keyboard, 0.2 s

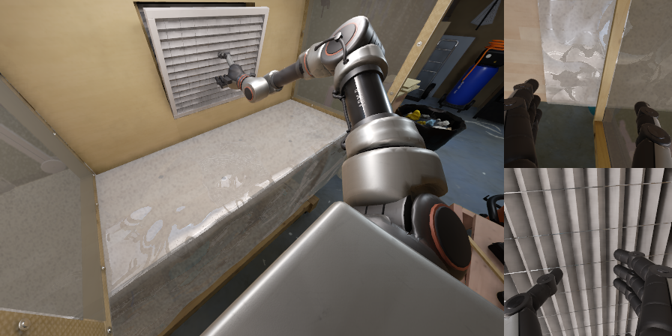R -134 199 835, -64 -15 75, -10 99 11, 70, tips 0 -45 145, 23 43 147, 0 43 146, -23 43 146. L -541 249 159, 0 100 0, 77 0 64, 126, tips 0 76 145, 23 -74 147, 0 -74 147, -23 -74 147. Camera 519, 0 70 72, 100 0 0

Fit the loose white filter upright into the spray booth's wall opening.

R> a6 f25 w8 k2 l1
